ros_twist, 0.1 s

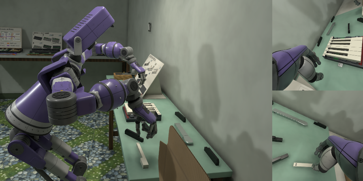R 412 -358 918, -14 5 -99, 92 -38 -15, 27, tips 15 26 125, 24 68 125, 6 68 125, -10 40 66. L 499 234 972, 0 0 -100, -76 65 0, 26, tips 15 -26 124, 24 -67 125, 6 -68 126, -10 -40 66. Base. Camera 192 -1229 1415, 19 93 -32, 98 -18 5

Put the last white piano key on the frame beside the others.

right_twist: {linear: {x: -0.019, y: -0.082, z: -0.030}, angular: {x: 0.06, y: 0.00, z: 1.03}}
right_gripper: {position: 0.027}
right_thumb: {thumb_x: 0.000, thumb_y: 0.000, thumb_z: 0.000}
right_index: {index_x: 0.000, index_y: 0.000, index_z: 0.000}
right_middle: {middle_x: 0.000, middle_y: 0.000, middle_z: 0.000}
right_ring: {ring_x: 0.000, ring_y: 0.000, ring_z: 0.000}
left_twist: {linear: {x: 0.000, y: 0.000, z: 0.000}, angular: {x: 0.00, y: 0.00, z: 0.00}}
left_gripper: {position: 0.027}
left_thumb: {thumb_x: 0.000, thumb_y: 0.000, thumb_z: 0.000}
left_index: {index_x: 0.000, index_y: 0.000, index_z: 0.000}
left_middle: {middle_x: 0.000, middle_y: 0.000, middle_z: 0.000}
left_ring: {ring_x: 0.000, ring_y: 0.000, ring_z: 0.000}
cmd_vel: {linear: {x: 0.000, y: 0.000}, angular: {z: 0.00}}
